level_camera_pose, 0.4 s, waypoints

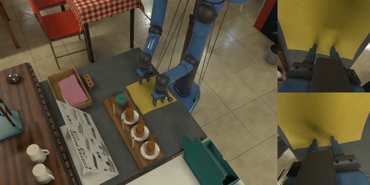R 73 1313 1064, 0 100 0, -89 0 -46, 45. L 163 1313 890, -1 100 0, 89 1 46, 47. Base. Camera 2130, 2 81 59, 100 -3 0
R518828516500600500411500454045 L541828472499600500589501546047 B500500500

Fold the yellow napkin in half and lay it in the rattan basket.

R518830516 L541829473
